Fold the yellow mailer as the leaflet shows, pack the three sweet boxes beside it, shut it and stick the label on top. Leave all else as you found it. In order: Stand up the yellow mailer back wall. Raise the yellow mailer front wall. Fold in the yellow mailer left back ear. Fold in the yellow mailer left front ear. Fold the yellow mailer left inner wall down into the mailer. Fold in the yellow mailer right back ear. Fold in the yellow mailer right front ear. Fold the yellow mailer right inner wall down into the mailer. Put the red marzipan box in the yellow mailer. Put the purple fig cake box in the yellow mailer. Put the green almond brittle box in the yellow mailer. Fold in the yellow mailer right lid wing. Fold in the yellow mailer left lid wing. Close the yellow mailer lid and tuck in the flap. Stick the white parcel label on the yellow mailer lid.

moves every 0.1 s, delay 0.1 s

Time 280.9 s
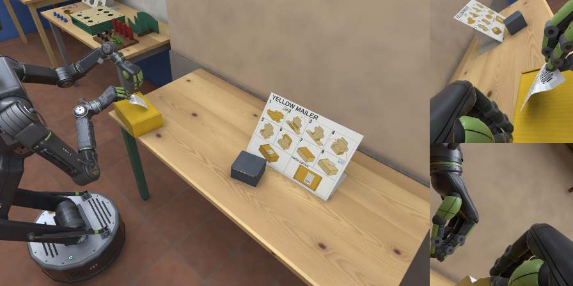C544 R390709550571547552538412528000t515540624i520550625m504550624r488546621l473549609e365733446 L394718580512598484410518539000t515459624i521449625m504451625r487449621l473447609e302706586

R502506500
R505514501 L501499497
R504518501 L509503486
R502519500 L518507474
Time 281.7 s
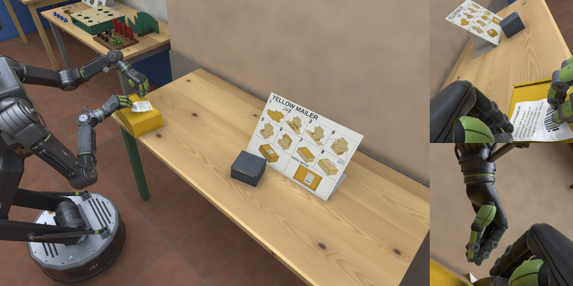C544 R390721549571547552538412528000t515540624i520550625m504550624r488546621l473549609e363734442 L403724566512598483409518538000t515459624i521449625m504451625r487449621l473447609e308707581

R497507498 L502524491
R499502499 L500515497
L499506499
Lt501491497i499506498m500501499
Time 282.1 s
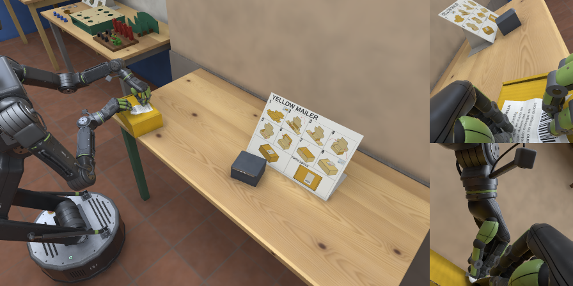C544 R389724549571547552537412528000t515540624i520549625m504551624r488547622l473549609e362734441 L404732563512598483409518538000t515459624i521449626m504451625r487449621l473447609e307710578

R499498499500500501500t503509497m500498498r500498499 Lt502485494i499509496m500503498
Rt503510496i500493497 Lt502484494i499510496
Rt504512496i500492497
R499499499
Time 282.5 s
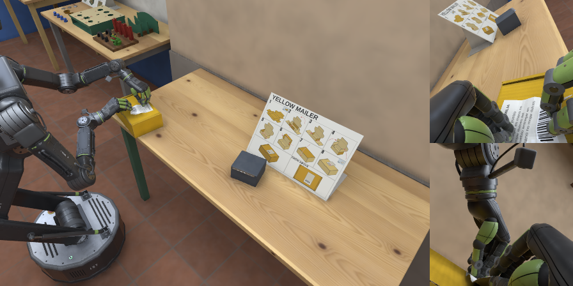C544 R389724549571547552538412528000t515540624i521549625m504551624r487547622l473549609e362734441 L404732563512598483409518538000t515456623i522449626m504451624r487449621l473447609e307710578

Rt503509497i499494497
Rt501503499i499498499m500499500r500499500
Rt500499500i500501500m500501500r500501500l500501500
Rt500496500i500503500m500503500r500504500l500504500
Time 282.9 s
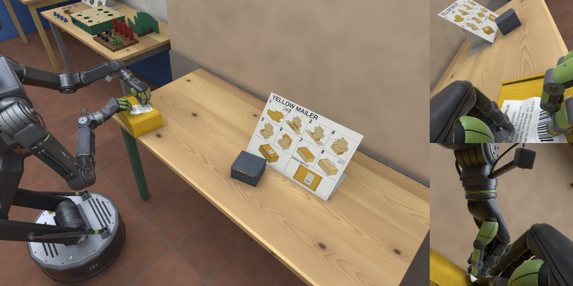C544 R389724549571547552538412528000t515539624i521549625m504551624r487547622l473549609e362734441 L404732562513598483409518538000t515456623i522449626m504451624r487449621l473447609e307710578

Rt500495500i500505500m500506500r500506500l500505500
Rt500491500i500514501m500509501r500514500l499512500
Rt500491500i500511500m500508501l500509500 L499502500
Rt500492500i500507500
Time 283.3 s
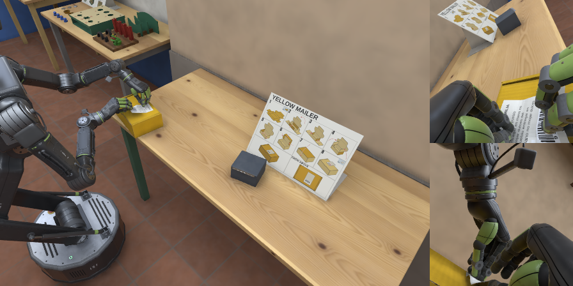C544 R389724549571547552538412528012t515532624i521558625m504558624r487557622l472558609e361734441 L404732562512598483409518538000t515456623i522449626m504452624r487449621l473447609e307710578

Rr501504500l500505500
hold
hold
Rt500501499
